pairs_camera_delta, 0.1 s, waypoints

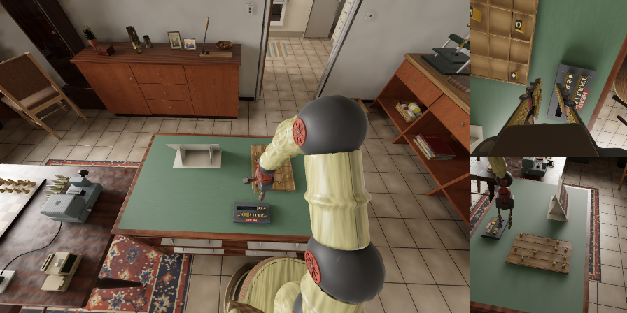R 128 197 929, 0 60 80, 21 79 -58, 32. Base. Camera 944, 0 -59 -80

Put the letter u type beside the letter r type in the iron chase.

position x=+5 y=-72 z=+57 rotation rx=-0.1 ry=-13.5 rz=-18.3 | base forward=+0 left=+1 turn_left=+0.0
